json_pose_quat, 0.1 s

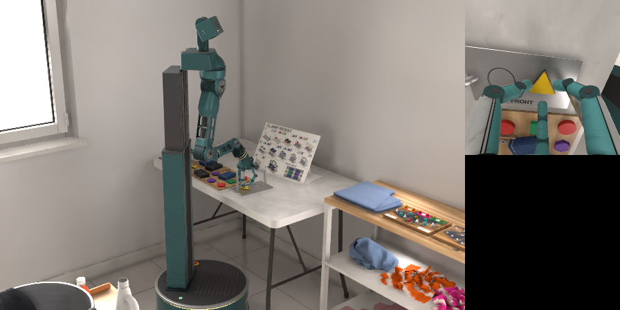R 226 176 44, 0 0 -100, -94 -33 0, 41, tips 0 -29 152, 25 14 152, -24 14 152. Base. Camera 601 -2987 1288, -13 94 -32, 99 14 0
{"arm": {"position": [0.226, 0.176, 0.044], "rotation": [0.001, -0.815, 0.579, 0.000], "gripper": 0.041, "thumb": [0.000, -0.029, 0.152], "index": [0.025, 0.014, 0.152], "middle": [-0.024, 0.014, 0.152]}, "base": [0.000, 0.000, 0.000]}

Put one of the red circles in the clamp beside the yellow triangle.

{"arm": {"position": [0.226, 0.175, 0.047], "gripper": 0.040}}
